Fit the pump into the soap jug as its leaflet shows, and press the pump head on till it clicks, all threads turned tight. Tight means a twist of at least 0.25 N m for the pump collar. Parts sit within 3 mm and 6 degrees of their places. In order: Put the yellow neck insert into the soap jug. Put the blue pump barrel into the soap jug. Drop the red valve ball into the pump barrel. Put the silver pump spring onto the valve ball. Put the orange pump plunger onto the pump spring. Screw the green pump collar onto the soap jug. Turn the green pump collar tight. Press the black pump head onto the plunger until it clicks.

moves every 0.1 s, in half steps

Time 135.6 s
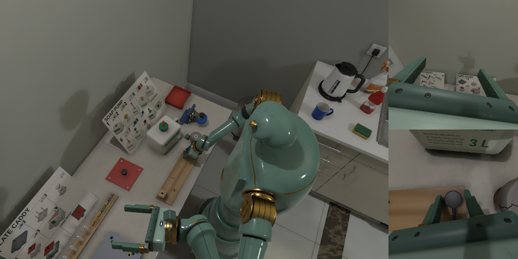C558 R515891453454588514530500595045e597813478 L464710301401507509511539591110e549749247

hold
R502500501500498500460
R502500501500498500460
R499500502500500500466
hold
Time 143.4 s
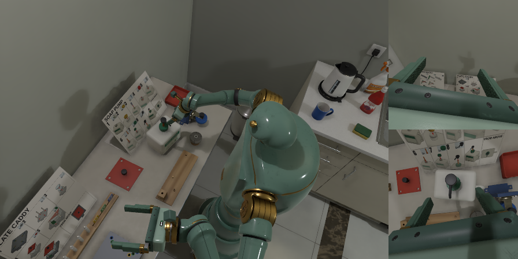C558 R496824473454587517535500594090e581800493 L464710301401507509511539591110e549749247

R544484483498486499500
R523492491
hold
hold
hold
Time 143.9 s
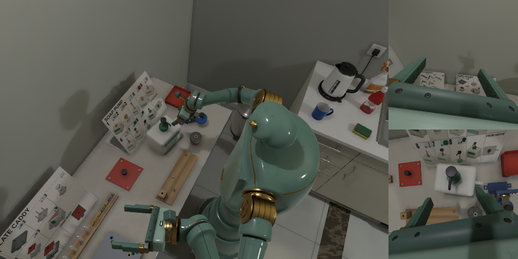C558 R500823471454588515531500595090e585798495 L464710301401507509511539591110e549749247

hold
hold
hold
hold
hold
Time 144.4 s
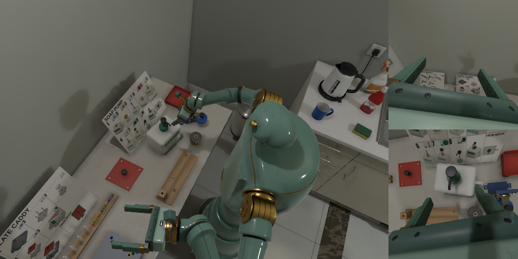C558 R500823472454588515531500595090e585798495 L464710301401507509511539591110e549749247

hold
hold
hold
hold
hold
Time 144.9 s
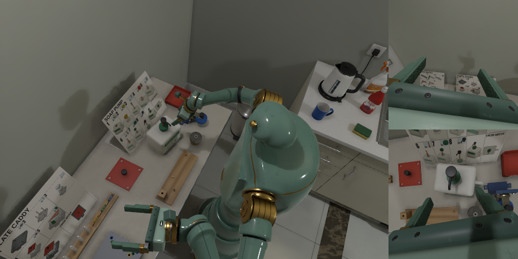C558 R500823472454588515531500595090e585798495 L464710301401507509511539591110e549749247

done
